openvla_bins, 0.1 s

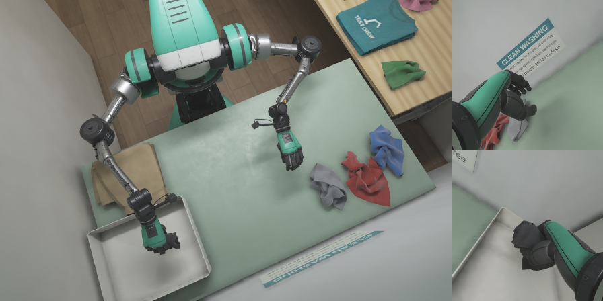R -224 337 1001, 9 48 87, 28 83 -49, 6, tips 20 41 122, 19 64 126, 4 59 125, -13 56 122, -28 57 110. L 247 55 1095, 18 77 62, -22 -58 79, 35, tips 15 -22 124, 21 -72 125, 4 -72 125, -13 -73 122, -28 -74 109. Base. Camera 1206, -2 -29 -96

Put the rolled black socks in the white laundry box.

127 138 128 128 128 128 0 128 128 128 128 128 128 128 128 128 128 128 128 128 128 128 134 128 130 126 127 123 95 128 128 128 128 128 128 128 128 128 128 128 128 128 128 128 128 128 128
